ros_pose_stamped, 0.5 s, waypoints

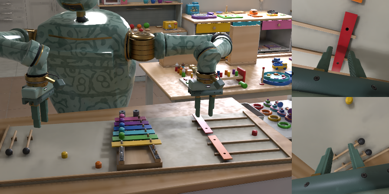R 566 0 959, 0 0 -100, 100 -10 0, 36. L 319 498 919, 0 0 -100, 32 -95 0, 36. Base. Camera 1628 495 1456, -93 -14 -35, -16 99 0
right_pose: {position: {x: 0.5664, y: 0.0002, z: 0.9587}, orientation: {x: 0.741, y: 0.672, z: 0.000, w: 0.001}}
right_gripper: {position: 0.0357}
left_pose: {position: {x: 0.3190, y: 0.4977, z: 0.9187}, orientation: {x: -0.987, y: -0.161, z: -0.001, w: 0.002}}
left_gripper: {position: 0.0357}
base: {forward: 0.0000, left: 0.0000, turn_left: 0.000}

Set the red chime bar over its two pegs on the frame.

right_pose: {position: {x: 0.5666, y: 0.0000, z: 0.9586}, orientation: {x: 0.740, y: 0.672, z: 0.000, w: 0.001}}
left_pose: {position: {x: 0.3186, y: 0.4938, z: 0.8890}, orientation: {x: -0.988, y: -0.157, z: 0.000, w: 0.002}}
base: {forward: -0.0001, left: 0.0001, turn_left: 0.000}
